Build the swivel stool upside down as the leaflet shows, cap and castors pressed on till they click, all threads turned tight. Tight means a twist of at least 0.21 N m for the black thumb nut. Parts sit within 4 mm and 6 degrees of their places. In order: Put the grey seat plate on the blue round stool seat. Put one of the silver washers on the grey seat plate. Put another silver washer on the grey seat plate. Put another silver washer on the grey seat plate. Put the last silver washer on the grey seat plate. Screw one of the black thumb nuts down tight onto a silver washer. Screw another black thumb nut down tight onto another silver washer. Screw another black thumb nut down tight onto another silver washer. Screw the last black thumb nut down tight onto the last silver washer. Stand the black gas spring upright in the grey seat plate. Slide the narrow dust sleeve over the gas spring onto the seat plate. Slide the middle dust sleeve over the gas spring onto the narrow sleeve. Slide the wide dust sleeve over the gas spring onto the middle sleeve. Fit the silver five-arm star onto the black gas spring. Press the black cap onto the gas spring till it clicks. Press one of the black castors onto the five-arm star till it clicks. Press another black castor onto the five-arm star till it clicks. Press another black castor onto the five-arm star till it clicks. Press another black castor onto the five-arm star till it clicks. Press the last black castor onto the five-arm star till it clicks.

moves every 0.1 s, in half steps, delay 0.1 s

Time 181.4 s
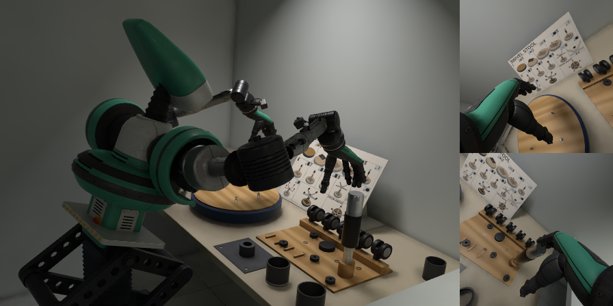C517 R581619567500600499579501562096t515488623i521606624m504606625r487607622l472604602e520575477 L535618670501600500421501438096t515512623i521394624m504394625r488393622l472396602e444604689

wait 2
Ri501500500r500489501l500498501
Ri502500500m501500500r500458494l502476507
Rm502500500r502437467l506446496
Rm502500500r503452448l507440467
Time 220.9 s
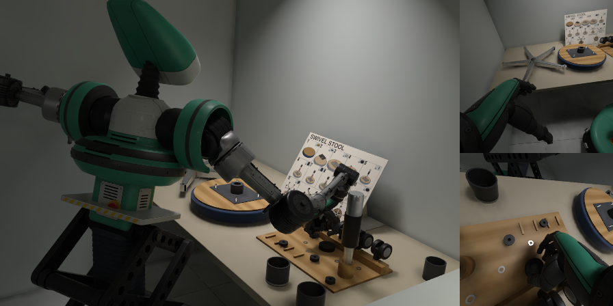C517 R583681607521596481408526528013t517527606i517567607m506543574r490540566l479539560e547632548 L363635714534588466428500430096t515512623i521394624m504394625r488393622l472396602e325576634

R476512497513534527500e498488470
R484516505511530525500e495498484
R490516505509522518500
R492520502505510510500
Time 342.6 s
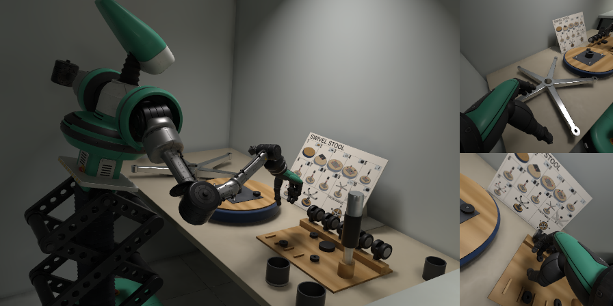C517 R556660633500600501580500560036t515521624i524572626m506573625r490540566l479539560e486631555 L410635794513588454403500474096t515512623i521394624m504394625r488393622l472396602e337576744

R546520385500470498500
R546530387500470498500e481486477
R545546392500470500500e492498492
R541560398498470500500
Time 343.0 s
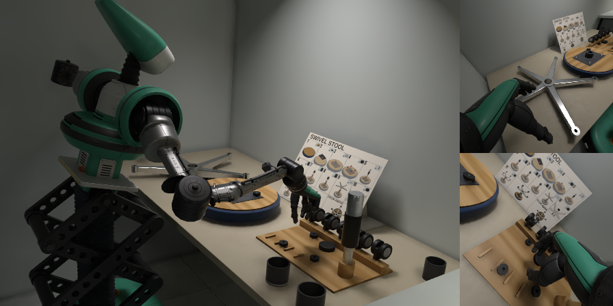C517 R566665609500600501565499576036t515521624i524572626m506573625r490540566l479539560e481624545 L409634794513588454403500474096t515512623i521394624m504394625r488393622l472396602e337576744

R537564408498474498500
R532560420498478498500
R521550443498484498500
R512538467
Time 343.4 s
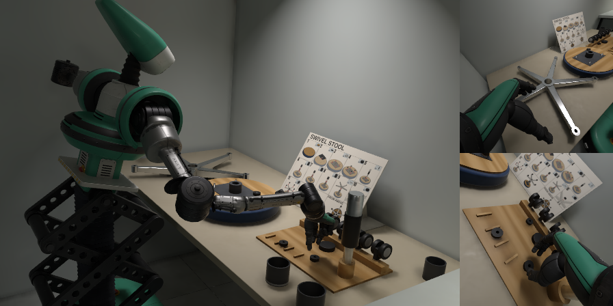C517 R573679590500600500550500586036t515521624i524572626m506573625r490540566l479539560e483625547 L410634794513588454403500474096t515512623i521394624m504394625r488393622l472396602e337576744

R505522488498496500500
hold
R500500500
hold
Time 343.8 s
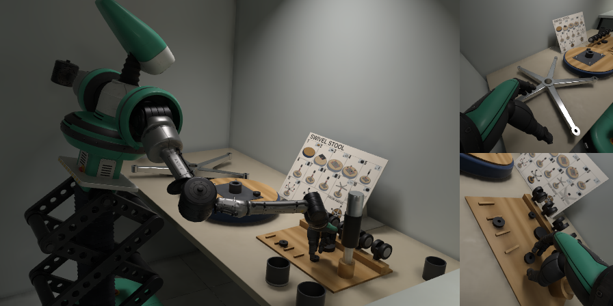C517 R574683588500600500548500588036t515521624i524572626m506573625r490540566l479539560e484626549 L410635794513588454403500474096t515512623i521394624m504394625r488393622l472396602e337576744

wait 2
R503510510
R507522520
R505530516
R502528506
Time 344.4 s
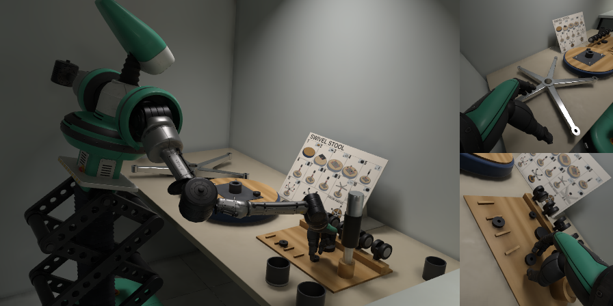C517 R575685590500600500548501588036t515521624i524572626m506573625r490540566l479539560e485627551 L409634794513588454403500474096t515512623i521394624m504394625r488393622l472396602e337576744

R500518502
hold
hold
hold
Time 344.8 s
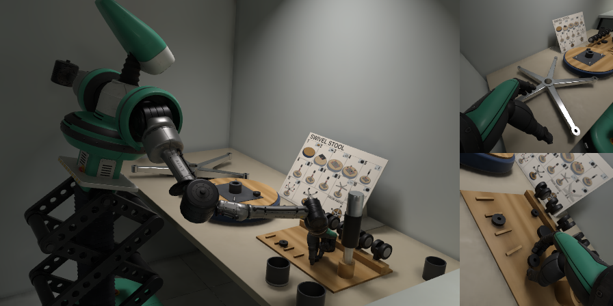C517 R575689591500600500548500588036t515521624i524572626m506572625r490540566l479539560e486628552 L409635794513588454403500474096t515512623i521394624m504394625r488393622l472396602e337576744

hold
Rt500502501i500497500m500497500
Rt500504501i500495500m500495500
Rt500505500i500494500m500495500
Rt500507500i500494500m500495500
Rt500507500i500494500m500495500
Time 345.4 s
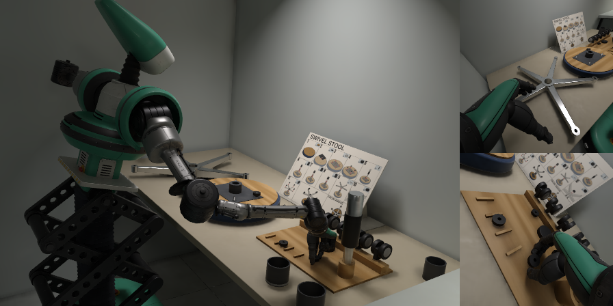C517 R575688591500600499548501588029t515524625i524566626m506567625r490540566l479539560e486628552 L409635794513588454403500474096t515512623i521394624m504394625r488393622l472396602e337576744

Rt500507500i500494500m500495500
Rt500502499i500499500m500494500
Rt501508498i499496499m500498499
Rt501515496i499493497m500496497r500500498l500501498
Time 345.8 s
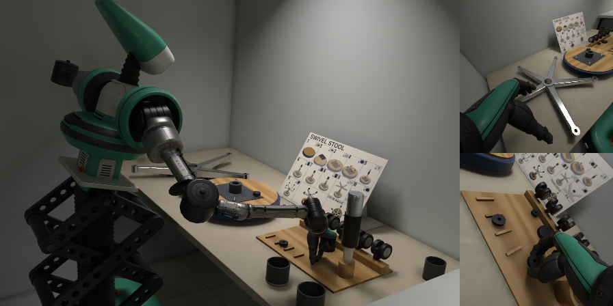C517 R575688591500600499548501588024t515525625i524564626m506563626r490540566l479539560e486628552 L409635794513588454403500474096t515512623i521394624m504394625r488393622l472396602e337576744

Rt502521494i499491497m500494496r500500497l500500497
Rt502522494i499490497m500493497r500500497l501500497
R500502500r500500497l501500497
Rr500500497
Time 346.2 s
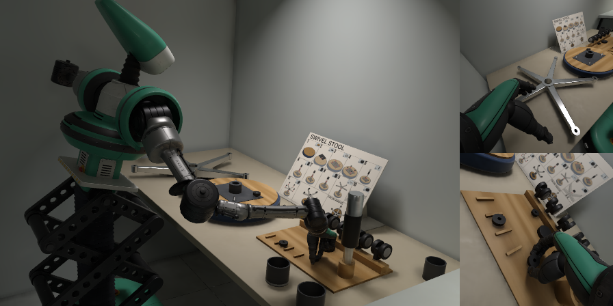C517 R575688591500600499548501588021t515527625i524563626m507563625r490540563l479539557e486628552 L409635794513588454403500474096t515512623i521394624m504394625r488393622l472396602e337576744

Rt502520494r500500497l500500498
Rr500500497l500500498
R500500500
R500488502r500501497l500501498
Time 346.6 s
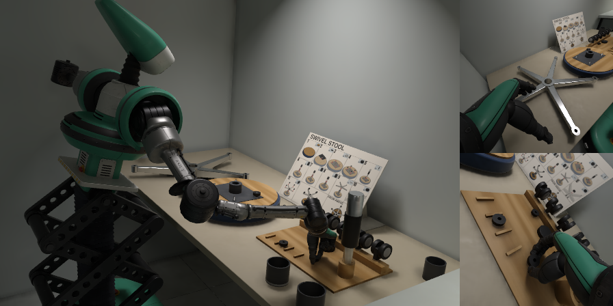C517 R575688591500600499548501588021t515527625i525563626m507563625r491540559l479539554e486628552 L409635794513588454403500474096t515512623i521394624m504394625r488393622l472396602e337576744

R498472504
R489454517502494498500t502514497i498491497m499495498
R478442531502486500500r499501499l500501499
R466428550500478500500
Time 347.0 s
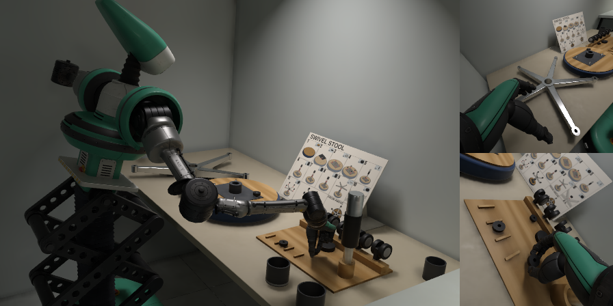C517 R573682593500600500545500589022t515527625i524563626m506563625r491541557l479540552e485627551 L410634794513588454403500474096t515512623i521394624m504394625r488393622l472396602e337576744

R457418564500472500500t502517496m500494498r499501499l500501499
R446418575500468502500t503518495i498490497r500502499
R440424583500464502500t503520494i498489496m500493497
R437440591500460502500
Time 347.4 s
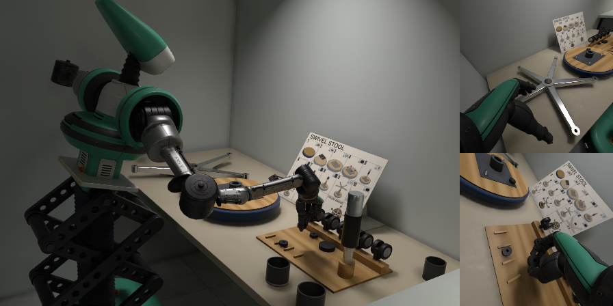C517 R564665607500600500526500596021t515527625i524564626m506563625r490542556l478542551e485623548 L410634794513588454403500474096t515512623i521394624m504394625r488393622l472396602e337576744

R433456598500456502500
R431472602502456502500
R429484604502456502500
R427496606502460502500
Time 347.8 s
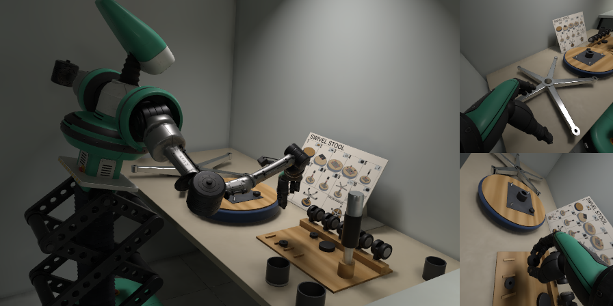C517 R552657624500600500499500600021t515527625i524564625m506563625r490543556l478542551e490622551 L410635794513588454403500474096t515512623i521394624m504394625r488393622l472396602e337576744

R427500606502462500500
R427506606502460500500
R429508606502456500500
R431514604500454502500t501516495i498490497m500494498
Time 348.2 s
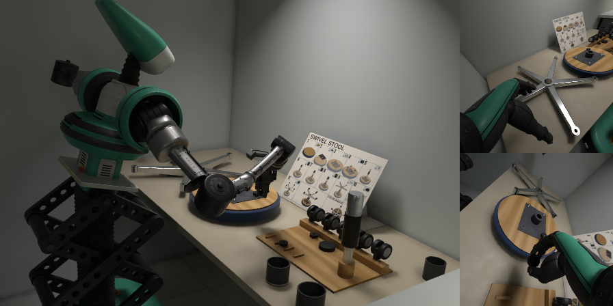C517 R534657650500600500466500594021t515527625i524564625m506563625r490543556l478542551e495627562 L410634794512588454403500474096t515512623i521394624m504394625r488393622l472396602e337576744

R435518597500452502500t501518495i498489497
R438522589502456500500t501519495i498488497m500493498
R448524577502466500500
R465524552502478500500
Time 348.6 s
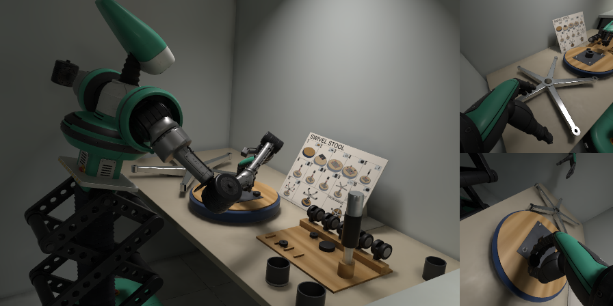C517 R521661669500600500437500578021t515527625i524564626m506563625r490543556l478542551e500633580 L410635794512588454403500474096t515512623i521394624m504394625r488393622l472396602e337576744

R481520529502488500500
R493512510
Rt502514496i499491497m500495498
hold
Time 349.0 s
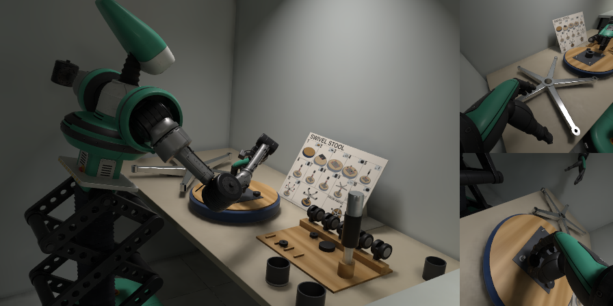C517 R517665675500600500431499573021t514527625i524564626m506563625r490543556l478542551e501635587 L410635794513588454403500474096t515512623i521394624m504394625r488393622l472396602e337576744

hold
R500500500
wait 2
R488506499
R480514495
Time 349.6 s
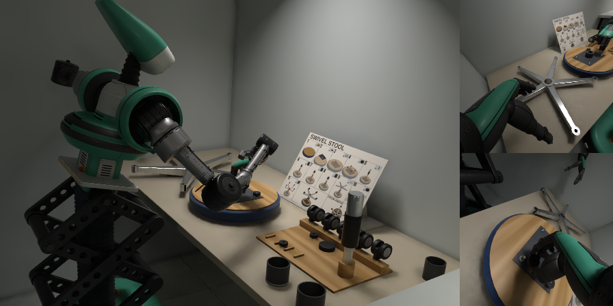C517 R517665675500600501432499573021t515527625i524563626m507563625r490543556l478542551e500635587 L410635794513588454403500474096t515512623i521394624m504394625r488393622l472396602e337576744

R480520495
R486520495
R492512498
R496504498
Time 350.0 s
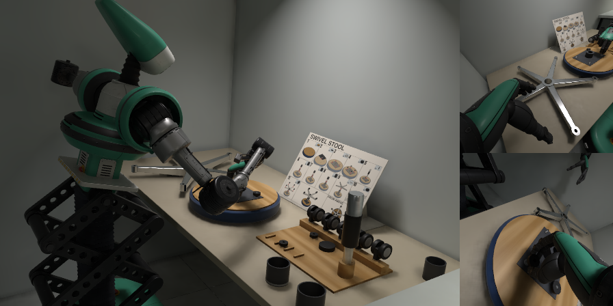C517 R513669674500600501432499573021t515527625i524563626m507563625r490543556l478542551e498637585 L410635794513588454403500474096t515512623i521394624m504394625r488393622l472396602e337576744

hold
hold
hold
R500504500
R502508500
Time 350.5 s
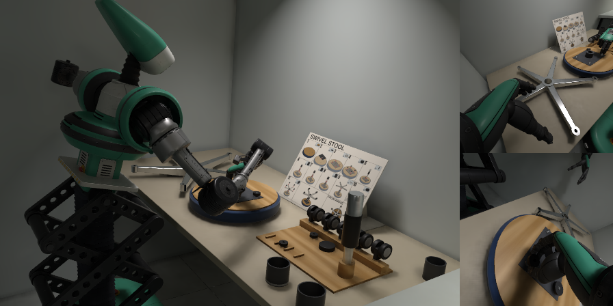C517 R513669674500600501432499573021t515527625i524563626m507563625r490543556l478542551e498637584 L410635794513588454403500474096t515512623i521394624m504394625r488393622l472396602e337576744

R502512500
R500512500
R500512500
R500510500
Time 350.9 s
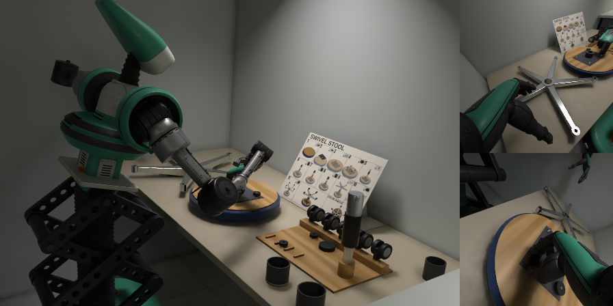C517 R513671674500600501432499573021t515527625i524564626m507563625r490543556l478542551e498637584 L409635794513588454403500474096t515512623i521394624m504394625r488393622l472396602e337576744

hold
R500500500t502515496i498490497
Rt502517496m499494497
hold
